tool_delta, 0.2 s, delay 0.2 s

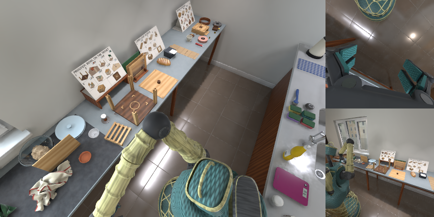R -256 1034 -44, 0 100 0, -24 0 -97, 112. Base. Camera 1237, 2 83 56, 100 -2 0

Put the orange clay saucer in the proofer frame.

R488492504
